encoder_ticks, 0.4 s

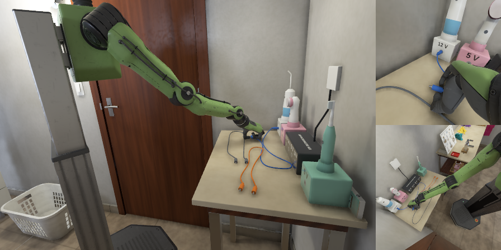R joints 37 10 33 -27 43, 692 -272 -3, 26 26 -93, 78 -63 4, 14, tips 17 26 106, 17 67 108, 7 44 74, -10 40 66. Torso joints 815. Base. Camera -115 -851 373, 54 79 -27, 81 -58 -9
2474,2158,2418,1745,2537,14,17,26,106,17,67,108,7,44,74,-10,40,66,815,0,0,2048

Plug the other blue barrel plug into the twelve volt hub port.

2478,2158,2406,1753,2536,7,17,31,106,17,61,108,7,44,73,-10,40,66,814,0,0,2048
